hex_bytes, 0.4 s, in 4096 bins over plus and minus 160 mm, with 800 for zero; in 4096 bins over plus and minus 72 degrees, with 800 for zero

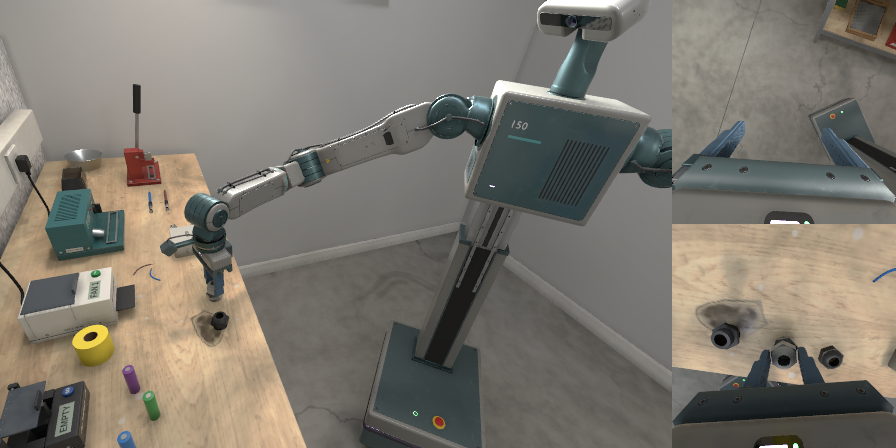R -229 600 612, 0 100 0, -67 0 75, 38. L 797 379 335, -15 97 -21, -66 6 75, 110. Camera 644, 6 53 84, 99 -12 0

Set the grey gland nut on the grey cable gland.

8048018548007FF81CC8C800800800800800800000
